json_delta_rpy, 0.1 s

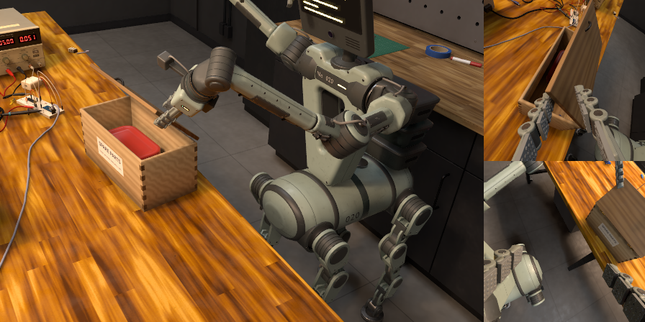R 307 -103 371, 40 50 -77, 81 -58 4, 116. L 705 117 237, 10 -74 -67, -71 -53 47, 35. Camera 1111 1020 752, -47 -70 -54, -85 53 5

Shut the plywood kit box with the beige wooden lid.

{"left": {"position": {"x": 3.1, "y": 0.3, "z": -4.5}, "rotation": {"roll": -0.8, "pitch": 1.8, "yaw": 3.7}}}
